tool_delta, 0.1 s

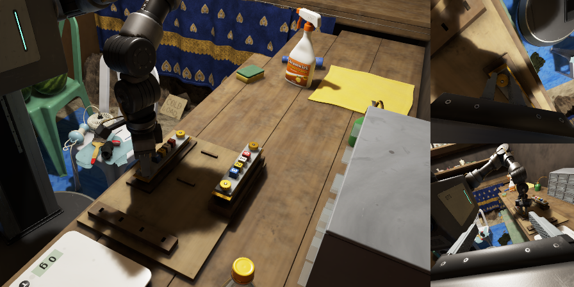R -498 323 443, 61 20 77, 78 2 -63, 110. L -145 595 661, 0 100 0, -28 0 96, 24. Camera 655, 3 61 79, 100 -5 0

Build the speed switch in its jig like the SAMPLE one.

R500500500 L500500499500500557476
